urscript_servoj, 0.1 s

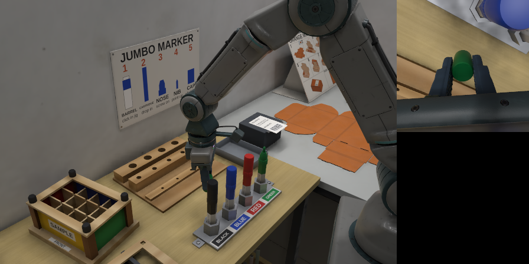R joints -7 28 -13 114 6 43 156, 494 -34 76, -9 -3 -100, -25 97 -1, 24. Torso joints 511. Camera 204 667 652, 36 -79 -49, -91 -41 0
servoj([-0.1274, 0.4972, -0.2298, 1.9955, 0.1050, 0.7543, 2.7262])
rq_move(199)
set_torso([0.511])

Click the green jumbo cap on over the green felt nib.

servoj([-0.1282, 0.3882, -0.2400, 1.9755, 0.0606, 0.8776, 2.6545])
rq_move(255)
